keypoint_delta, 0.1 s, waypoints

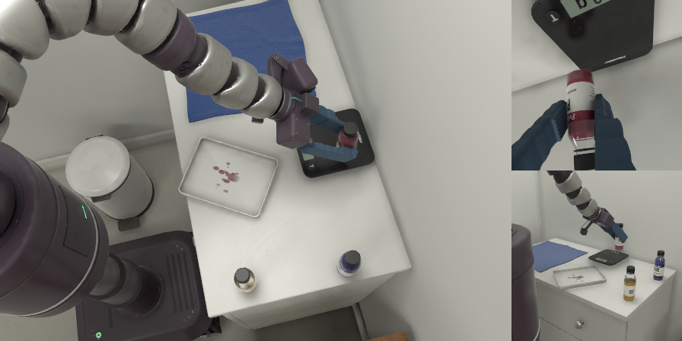R 134 918 435, 74 67 -2, 2 0 100, 39. Camera 1041, -6 93 36, 100 7 0

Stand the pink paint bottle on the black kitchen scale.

R502519540497502508496502490
